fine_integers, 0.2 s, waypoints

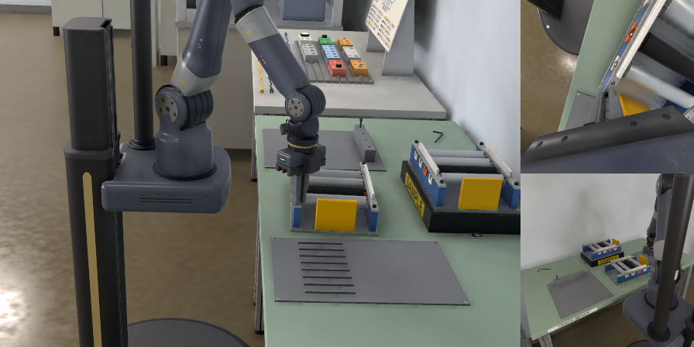R 333 -203 75, 0 0 -100, 77 64 0, 9. Base. Camera 184 -1636 756, 4 92 -40, 100 -3 4
33325,-20331,7521,-13324,-28393,-17,898,0,0,0

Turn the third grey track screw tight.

33364,-20341,7562,-13277,-28432,-32,41,0,3,1
